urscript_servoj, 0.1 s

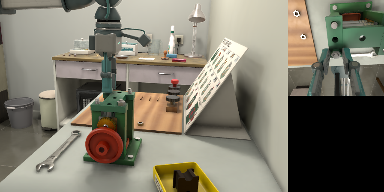R joints -8 94 124 124 0 -94 9, 750 97 163, 0 0 -100, -2 -100 0, 25. Torso joints 653. Base. Camera 931 -569 336, -13 95 -28, 99 14 3
servoj([-0.1385, 1.6387, 0.124, 0.124, -0.0011, -1.6385, 0.1552])
rq_move(188)
set_torso([0.653])
set_base([0.000, 0.000, 0.0000])

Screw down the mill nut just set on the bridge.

servoj([-0.1384, 1.6387, 0.124, 0.124, -0.0008, -1.6379, -0.4504])
rq_move(186)
